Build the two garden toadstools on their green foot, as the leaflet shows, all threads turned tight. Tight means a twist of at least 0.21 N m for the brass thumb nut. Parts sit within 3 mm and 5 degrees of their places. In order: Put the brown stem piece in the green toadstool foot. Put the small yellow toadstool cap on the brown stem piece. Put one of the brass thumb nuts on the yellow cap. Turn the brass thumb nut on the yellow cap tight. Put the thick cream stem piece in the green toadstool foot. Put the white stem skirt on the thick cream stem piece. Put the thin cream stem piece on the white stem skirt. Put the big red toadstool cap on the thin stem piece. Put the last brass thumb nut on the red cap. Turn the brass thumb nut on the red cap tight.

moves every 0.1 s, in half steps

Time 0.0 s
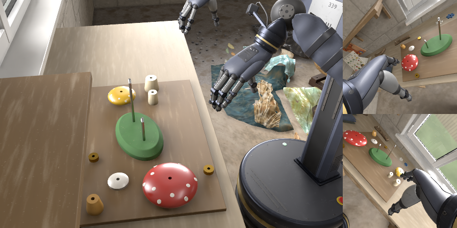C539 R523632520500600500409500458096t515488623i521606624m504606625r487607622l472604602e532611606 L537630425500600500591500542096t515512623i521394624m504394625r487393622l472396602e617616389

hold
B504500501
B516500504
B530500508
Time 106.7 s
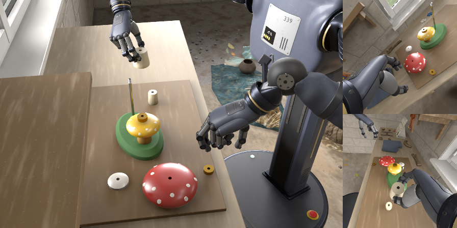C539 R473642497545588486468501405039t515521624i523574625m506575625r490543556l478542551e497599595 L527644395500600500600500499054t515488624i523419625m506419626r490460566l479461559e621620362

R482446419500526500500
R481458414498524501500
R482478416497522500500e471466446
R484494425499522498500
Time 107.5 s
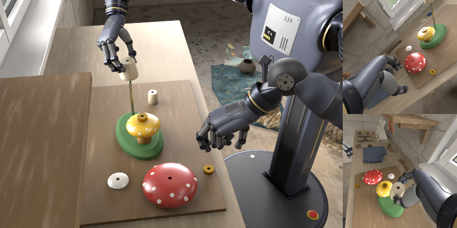C539 R467633467539588473442500418039t515521624i523574625m506575625r490543556l478542551e487589577 L527644395500600500600500499054t515488624i523419625m506419626r490460566l479461559e621619362

hold
hold
hold
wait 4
R500500500
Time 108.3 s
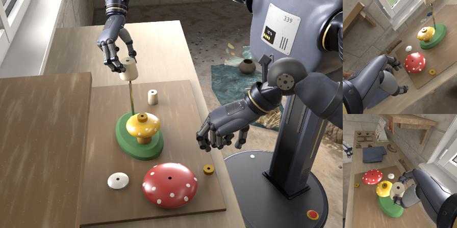C539 R467633467539588473442500418039t515521624i523574625m506575625r490543556l478542551e487589577 L528644395500600500600500499054t515488624i523419625m506419626r490460566l479461559e621619362

R500504500
R500508500
R501510502
R501512502
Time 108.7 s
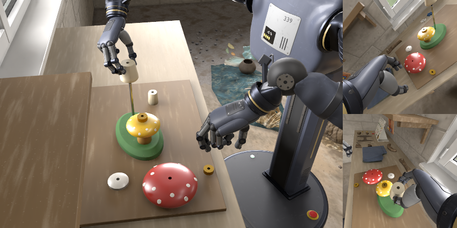C539 R467635467539588472442500418039t515521624i523574625m506575625r490543556l478542551e487590577 L527644395500600500600500499054t515488624i523419625m506419626r490460566l479461559e621619362

R501512502
R500510500
R498508501
R500508500
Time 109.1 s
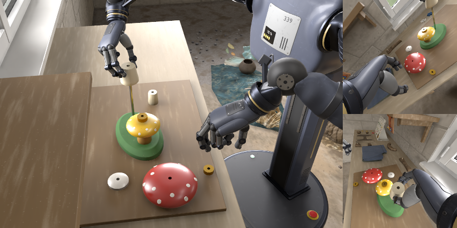C539 R467638467539588473442500418039t515521624i523574625m506575625r490543556l478542551e487591577 L527644395500600500600500499054t515488624i523419625m506419626r490460566l479461559e621619362

R500504500
hold
hold
R501518502
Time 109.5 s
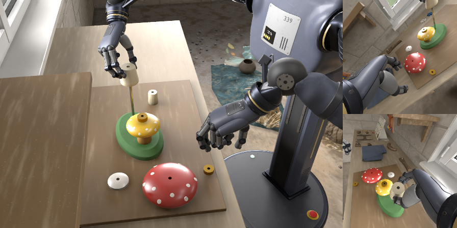C539 R467639467538588472442500418039t515521624i523574625m506575625r490543556l478542551e487591577 L528644395500600500600500499054t515488624i523419625m506419626r490460566l479461559e621619362

R501538502
R500552500
R500556500e495514494
R500558500e495514494
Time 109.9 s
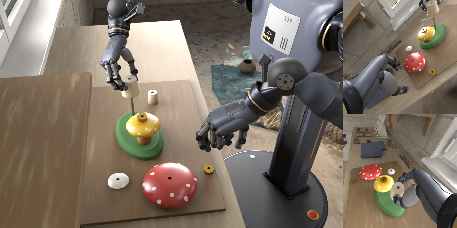C539 R467650467539588473442500418039t515521624i523574625m506575625r490543556l478542551e486595576 L527644395500600500600500499054t515488624i523419625m506419626r490460566l479461559e621619362

R500558500e495514494
R501558502e495518494
R501558502
R500556500
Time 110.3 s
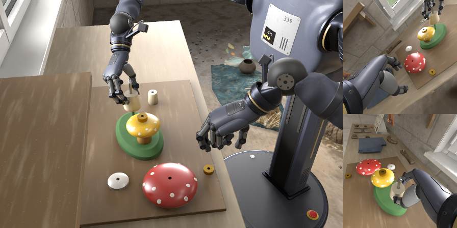C539 R467664467539588473442500418039t515521624i523574625m506575625r490543556l478542551e485599575 L528644395500600500600500499054t515488624i523419625m506419626r490460566l479461559e621620362

R500556500
R501552502
R501546502
R500534500
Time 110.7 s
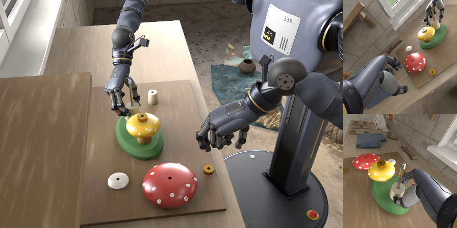C539 R467675467539588473442500418039t515521624i523574625m506575625r490543556l478542551e484604573 L527644395500600500600500499054t515488624i523419625m506419626r490460566l479461559e621620362

R500522500t502525493i499487497m500488496
Rt500509498i500495499m500496499
Rt500499500i500501500m500501500
Rt500498500i500502500m500502500
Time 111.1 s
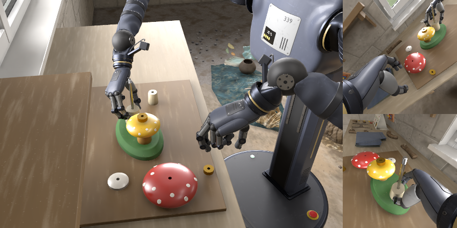C539 R467677467539588473442500418041t515519624i524575625m506576625r490543556l478542551e483606572 L528644395500600500600500499054t515488624i523419625m506419626r490460566l479461559e621620362

Rt500497500i500503500m500503500
Rt500497500i500504500m500504500
Rt501489500i500510500m500510500r500498504l501498504
Ri500507500m500507500l500499503
